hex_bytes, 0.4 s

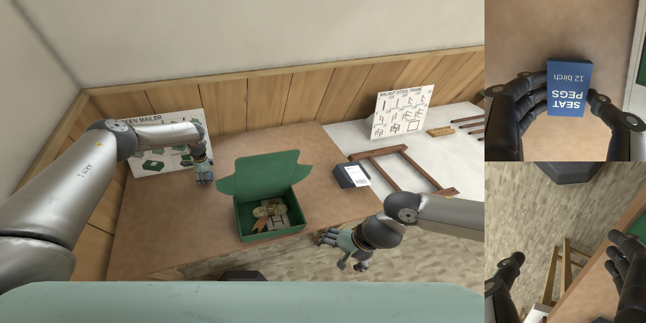R 335 664 121, 0 100 -1, -71 1 71, 109, tips 0 -65 145, 23 62 146, 0 62 147, -23 63 147. L -191 746 492, -1 100 0, -2 0 100, 47, tips 0 35 145, 23 -30 146, 0 -29 147, -23 -29 146. Base. Head 0 52. Camera 1548, 0 79 62, 100 0 0

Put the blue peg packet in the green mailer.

80080080080080080021E8008008008008008008008008008008008007FF7BD4898008027E3BEB800800800800800800800800800800800800800800800800800
